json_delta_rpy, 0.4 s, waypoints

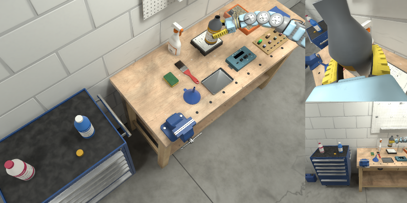R 702 -280 211, 89 19 -41, 21 -98 0, 73. Base. Camera 837 858 1396, 9 -44 -89, -98 -20 -1

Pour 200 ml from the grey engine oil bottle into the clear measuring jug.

{"arm": {"position": {"x": 0.5, "y": 1.4, "z": 1.7}, "rotation": {"roll": 0.0, "pitch": 0.0, "yaw": -0.6}, "grip": 0.69}, "base": {"forward": -21.0, "left": -24.7, "turn_left": -1.0}}
